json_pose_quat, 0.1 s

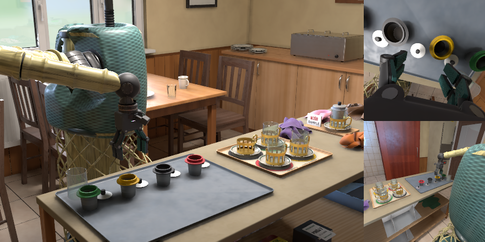R 562 -363 136, 0 1 -100, -17 -99 -1, 86. Base. Camera 1636 -1311 669, -63 72 -29, 75 66 -1
{"arm": {"position": [0.562, -0.363, 0.136], "rotation": [0.004, -0.996, 0.085, -0.002], "gripper": 0.086}, "base": [0.000, 0.000, 0.000]}

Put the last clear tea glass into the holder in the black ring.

{"arm": {"position": [0.535, -0.416, 0.134], "rotation": [-0.002, -0.996, 0.086, 0.001]}}
